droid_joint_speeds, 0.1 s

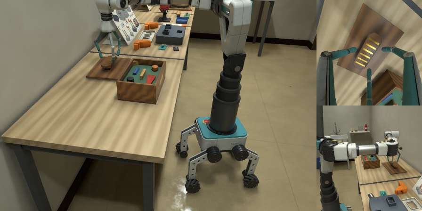R joints 97 24 -85 85 90 -95 -105, 685 -70 76, -1 0 -100, -97 24 1, 91, tips 0 -52 199, 45 26 199, -45 26 199. Torso joints 252. Base. Camera 580 1267 633, -10 -83 -55, -99 11 2

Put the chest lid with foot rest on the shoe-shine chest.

[0.00, 0.00, 0.00, 0.00, 0.00, 0.00, 0.00, 0.48, 0.000, 0.000, 0.000, 0.000, 0.000, 0.000, 0.000, 0.000, 0.000, 0.000, 0.000, 0.000, 0.00]
